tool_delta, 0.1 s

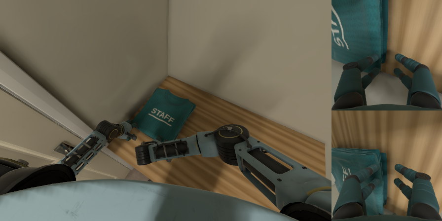R -29 703 207, 23 89 39, -46 45 -77, 33, tips 19 -25 131, 19 24 131, -19 24 131, -19 -25 131. L -191 703 304, 23 89 39, -46 46 -76, 33, tips 19 25 131, 19 -24 131, -19 -25 131, -19 24 131. Base. Head 8 58. Camera 1583, 0 85 53, 100 0 0

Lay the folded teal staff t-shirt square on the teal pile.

R500510495495500500501t500498500i500502500m500502500r500498500 L501510495495500500502t500502500i500498500m500498500r500502500 B500500500 E501500
